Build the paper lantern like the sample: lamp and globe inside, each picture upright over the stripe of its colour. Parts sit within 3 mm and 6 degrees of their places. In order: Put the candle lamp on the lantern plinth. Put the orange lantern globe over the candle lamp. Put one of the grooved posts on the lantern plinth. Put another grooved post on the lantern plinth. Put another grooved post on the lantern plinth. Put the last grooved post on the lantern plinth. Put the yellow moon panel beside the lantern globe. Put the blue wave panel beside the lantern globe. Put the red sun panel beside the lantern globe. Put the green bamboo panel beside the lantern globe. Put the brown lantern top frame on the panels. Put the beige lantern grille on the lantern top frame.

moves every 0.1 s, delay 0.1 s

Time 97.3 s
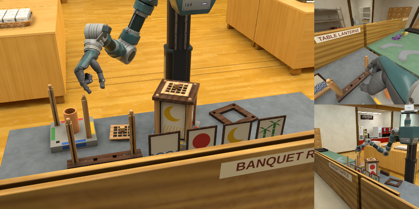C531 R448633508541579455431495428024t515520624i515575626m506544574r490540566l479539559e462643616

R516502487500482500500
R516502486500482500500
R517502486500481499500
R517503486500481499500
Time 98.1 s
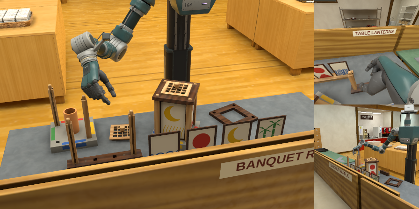C531 R462637496559579484480495402024t515520624i515575626m506544574r490540566l479539559e453634602

R517502486500482500500
R517503487500482500500
R516505489499484500500
R513507493499489500500
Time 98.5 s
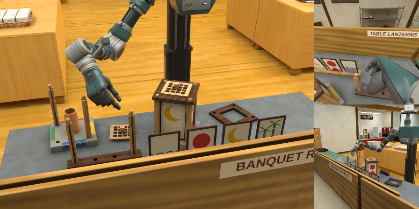C531 R469638490561579501508495400024t515520624i515575626m506544574r490540566l479539559e453628590

R510509498500495500500
R506508501500498500500
hold
hold
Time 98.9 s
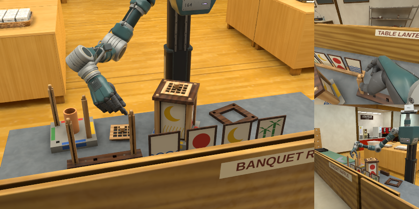C531 R473642488560579507518495402024t515520624i515575626m506544574r490540566l479539559e456626586

hold
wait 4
R503502502
R505505502i500499500
R507509502
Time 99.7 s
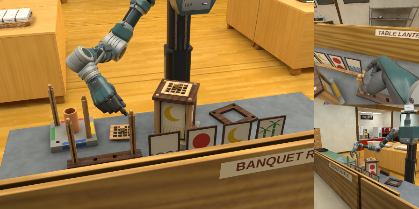C531 R473642488560579507518494402024t515520624i515575626m506544574r490540566l479539559e456626586

R508511502
R509512503t500505499i500495499m500500499r500500499
R509512503t500502500i500497500m499500500r500501500
R507510502t500504500i500495500m499500500
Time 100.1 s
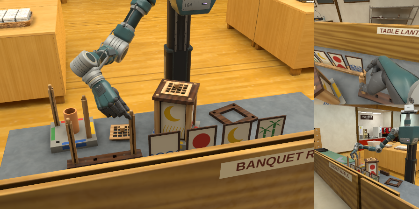C531 R476647488560579507518494402023t515520624i515573625m506544574r490540566l479539559e458629587

R505506502t500503500i500496500m500500501
R503503502i500495500
Rt500503500i500495500
Rt500503500i500495500
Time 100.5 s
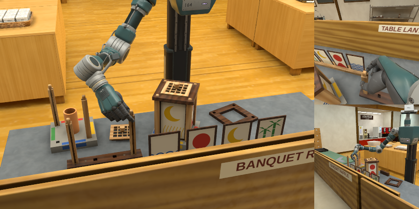C531 R478650488560579507518494402016t516524624i516568625m506543574r490541566l479539559e459630588

Ri500495500
Rt499503500i500495500
Rt499503500i500495500
Rt499503500i500495500
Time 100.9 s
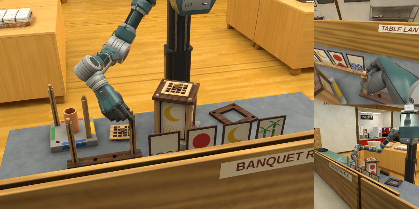C531 R478651488560579507518494402010t515527624i516562626m506544575r490541566l479539559e459630588

Rt501500500i500498499
Rt501511497i502489496m500500498r500500498l500500499
Rt502521493i504479491m500500497r500500497l500500497
Rt503528489i505474488
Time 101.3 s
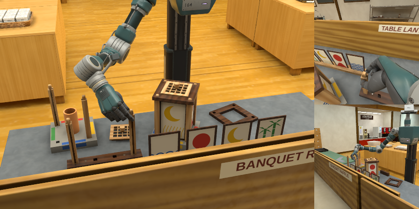C531 R478651488560579507518494402008t515528624i516559625m506544574r490541566l479539559e459630588

Rt503527490m500500497r500500497
R501498501i504474488m500500497r500500497l501501498
R501495501m500500497l501501498
R500491501m500500497r500500497l501501498
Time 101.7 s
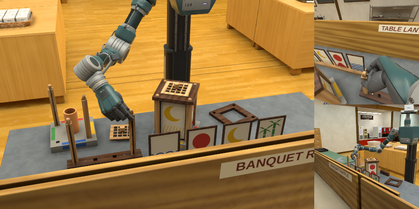C531 R478651488560579507518494402006t515530624i516558625m506544571r490541562l479540556e459630588

R500485501
R500480501m500500497r500501497l500500498
R501477501
R501476501m500500497r500501497l500500498
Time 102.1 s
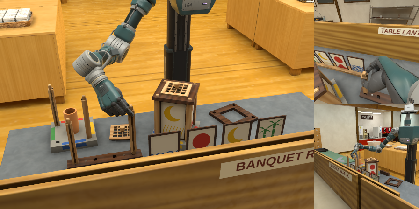C531 R478644488560579507518494402006t515530624i517558625m506544567r490541559l479541553e457628587

R501481501
R501488502i504475488m500500497r500501498l500501498
R501494502
hold
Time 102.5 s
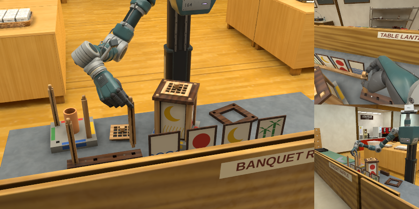C531 R478638488560579507519494402006t515530624i517558625m506544564r490542557l478541552e456627586

hold
hold
R500494501500501500500
R499490501500503500500
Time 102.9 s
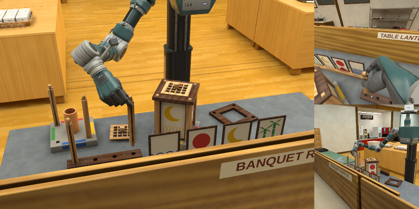C531 R478637488561579507518494402006t515530624i516558625m506544563r490542556l478542551e456627586

R494489501500508500500
R490493502500513500500
R487497502500516501500
R486500502500518501500
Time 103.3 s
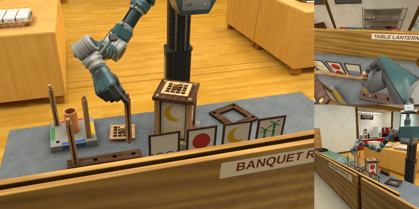C531 R475633488561579498504495400006t515530624i516558625m506544563r490542556l478542551e455627588

R486501502500519500500
R486500502500520500500
R486500503500520501500
R486500503499519501500
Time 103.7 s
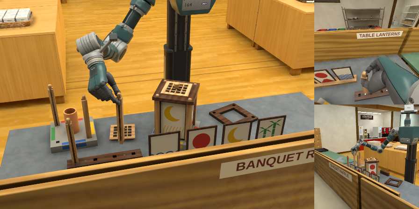C531 R468634488558579482476495403006t515530624i516558625m506544563r490542556l478542551e455631595

R486501503499519500500
R486500503500519500500t505527490m500501500r499501500
R487500503500519501500
R487500503500519501500
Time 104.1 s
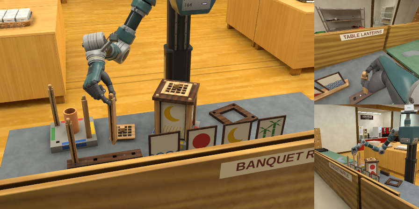C531 R461634488550579466449495414006t515530624i516558625m506544563r490543556l478542551e457635600

R487501504500519501500
R487500504500519501500
R487500504500519500500
R487500504500519500500
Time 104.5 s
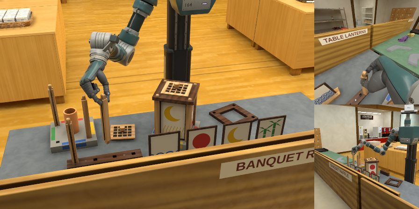C531 R455635489538580453427495432006t516530624i516558625m507545563r489543556l478542551e463639601

R487500504500519501500
R487500504500519501500t502527489
R487499504500519500500
R487499504500519500500
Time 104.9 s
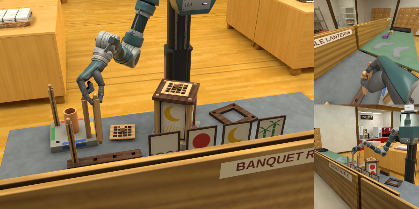C531 R448636490524580444411495455006t516530624i516558625m507545563r489543556l478542551e469642600

R487500504501519501500
R487500504500519501500
R488500505500519501500
R488500505500519500500
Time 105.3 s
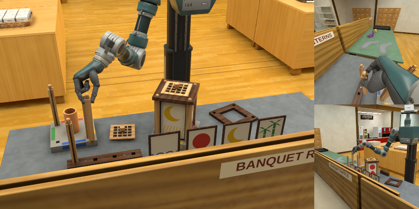C531 R441636491507580440402495482006t516530624i516558625m507545563r489543556l478542551e476642596

R488500505500519500500
R487500505500519501500
R487500505500519501500
R487499505500520500500
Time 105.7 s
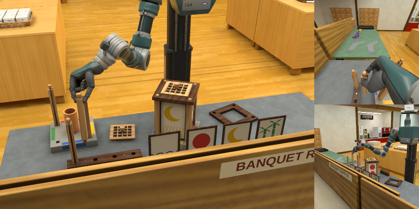C531 R435637493490580441401496510006t516530624i516558625m507545563r489543556l478542551e481642591

R487499506500520500500
R487500506500519501500
R487500506500519501500
R487499506500519500500
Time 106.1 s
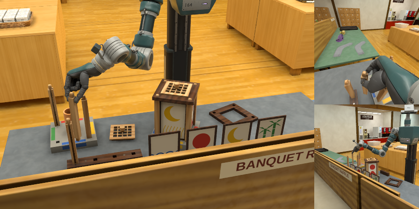C531 R428637495474580446408496538006t516530624i516558625m507545563r489543556l478542551e485639585

R487499506500519500500e498487482
R487499506500519501500
R487499506500519501500
R487500506500519500500
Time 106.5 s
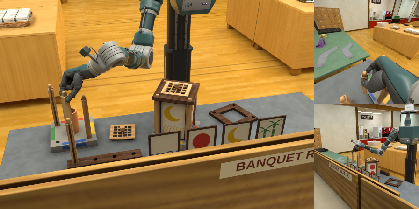C531 R421638497460580455422496563006t516530624i516558625m507545563r489543556l478542551e485634578

R486499507500519500500
R486499507500519500500
R487500507500519500500
R487500507500519500500
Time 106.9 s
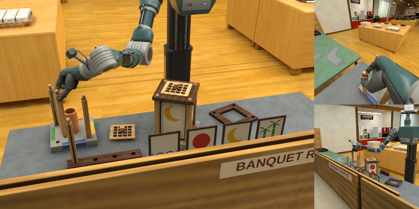C531 R415638500449580469443496582006t516530624i516558625m507545563r489543556l478542551e484627570

R486499508500519501500
R487500508500518501500
R488503507500516500500
R490507506500513500500
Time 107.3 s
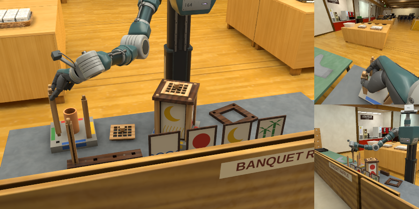C531 R408639503442580484468496595006t516530624i516558625m507545563r489543556l478542551e480617562

R495510505499508500500
R499510503
R501506502
hold
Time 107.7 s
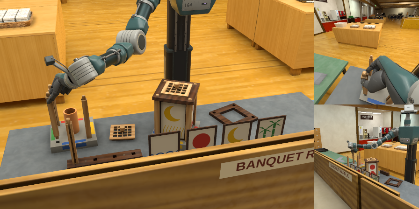C531 R406643505441580490478496597006t516530624i516558625m507545563r489543556l478542551e477611559

hold
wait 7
R501498503
hold
hold
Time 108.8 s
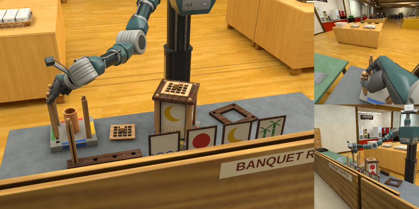C531 R406644505441580489477496597006t516530624i516558625m507545563r489543556l478542551e477611559

hold
R501499501500501500500
R501500501500502500500
R501500501499502501500
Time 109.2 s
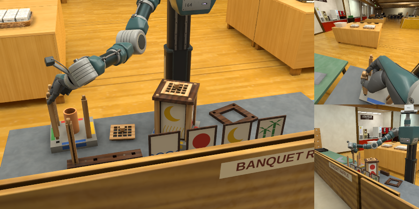C531 R406644505441580490478496598006t516530624i516558625m507545563r489543556l478542551e477611559

R502501502
R502501502500501500500
R501503502
R501504502
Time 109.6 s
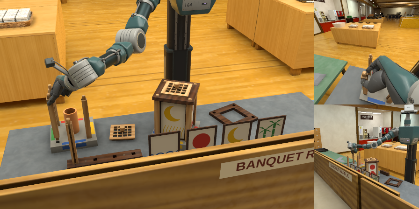C531 R406645504441580491480496598006t516530624i516558625m507545563r489543556l478542551e477609558

R501506502
R501506502t502527489
R501505503
R501506503
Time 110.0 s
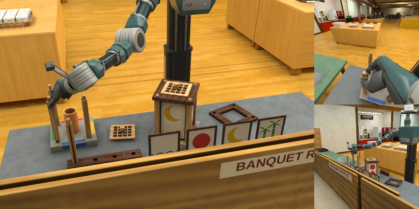C531 R406648504441580491481496598006t515530624i516558625m507545563r489543556l478542551e477608558

R501506502
R501504502
R501503503
R501502503
